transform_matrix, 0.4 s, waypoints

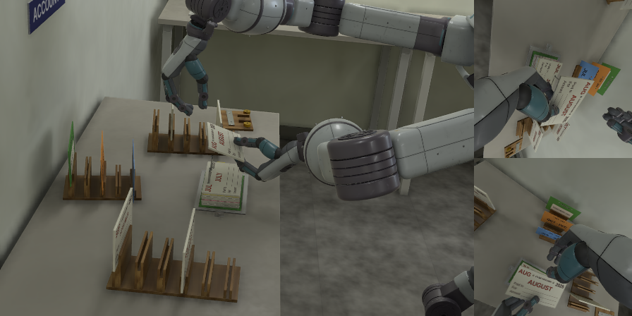R 837 -30 246, -41 0 -91, 91 0 -41, 15, tips 21 40 153, 34 76 155, 10 76 154. L 721 -56 133, 82 -55 15, -30 -18 94, 0, tips 23 -48 153, 32 -67 154, 6 -67 154. Base. Camera 710 1671 907, 1 -91 -42, -100 -5 8
right matrix: -0.001 0.914 -0.407 0.837 1.000 0.002 0.002 -0.030 0.002 -0.407 -0.914 0.246; gripper: 0.015; thumb: 0.021 0.040 0.153; index: 0.034 0.076 0.155; middle: 0.010 0.076 0.154
left matrix: 0.492 -0.295 0.819 0.721 0.813 -0.180 -0.553 -0.056 0.311 0.938 0.152 0.133; gripper: 0.000; thumb: 0.023 -0.048 0.153; index: 0.032 -0.067 0.154; middle: 0.006 -0.067 0.154
base: 0.000 0.000 0.000

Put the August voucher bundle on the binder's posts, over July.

right matrix: 0.002 0.994 -0.108 0.856 1.000 -0.002 0.003 -0.009 0.003 -0.108 -0.994 0.251; index: 0.034 0.075 0.154; middle: 0.010 0.077 0.155
left matrix: 0.580 -0.021 0.814 0.717 0.810 -0.091 -0.579 -0.054 0.086 0.996 -0.036 0.113; gripper: 0.001; thumb: 0.027 -0.084 0.136; index: 0.029 -0.046 0.143; middle: 0.007 -0.055 0.148
